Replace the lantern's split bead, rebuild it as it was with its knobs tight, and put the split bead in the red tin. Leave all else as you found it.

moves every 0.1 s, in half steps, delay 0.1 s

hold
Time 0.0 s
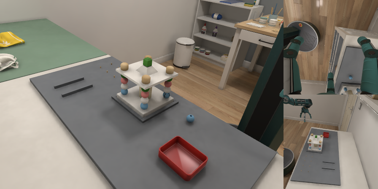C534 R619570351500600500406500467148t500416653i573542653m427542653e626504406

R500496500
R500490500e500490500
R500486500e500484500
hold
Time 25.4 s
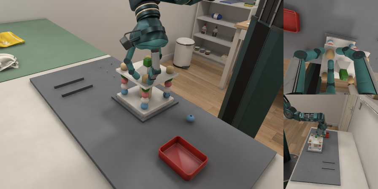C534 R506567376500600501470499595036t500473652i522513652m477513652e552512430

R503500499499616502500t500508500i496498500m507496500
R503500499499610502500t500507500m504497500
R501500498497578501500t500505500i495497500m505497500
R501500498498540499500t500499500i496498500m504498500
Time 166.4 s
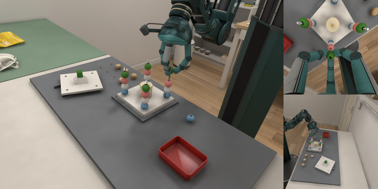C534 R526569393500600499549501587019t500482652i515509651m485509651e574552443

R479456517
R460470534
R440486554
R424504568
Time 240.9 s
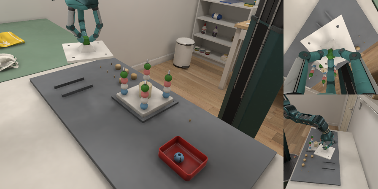C534 R458553410499600500556501583017t500482651i513507650m484509651e532502442

R602498466501484498500t499517491m518484487
R600502465499482497500t499517491m518484487
R602504466499482497500t499517491i489494494m518484487
R601504468500484500500t499517491m518484487
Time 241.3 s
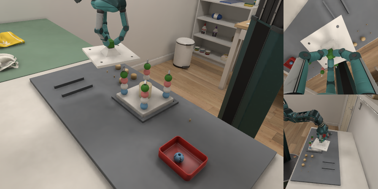C534 R480553403500600500546500589017t500483652i513507650m484509651e548512441

R598504469500484500500t499517491m518484487
R591506470501486498500t499517491m518484487
R576508474499488497500t499517491m518483487
R551510484499492497500t499517491m518483487
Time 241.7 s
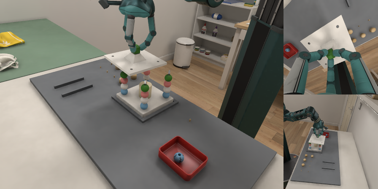C534 R500554396499600500536500593017t500483652i513507650m484509651e561519442

R528508491500494500500t499517491m518483487
R511504496t499517491i490494495m518483487
Rt499517491m518483487
Rt499517491m518483487
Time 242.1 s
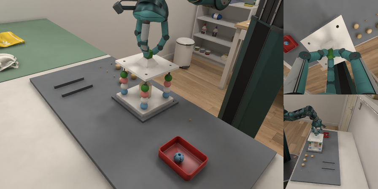C534 R507556394499600500531500595017t500483652i513507650m484509651e566520443

Rt499517490m518483486
R500500500t499518490m518483486
R499504502499500497500t499517491i490495495m518483487
R499510502t499516491m517483488
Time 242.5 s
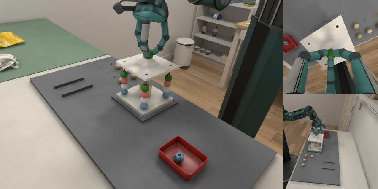C534 R507556394500600500531500595017t500483651i513507651m485509651e566520443

R497512501t499516491m517483488
R500512500t499517491m517483487
R500510500t499517491i491495495m518483487
R502510501t499517491m517483487
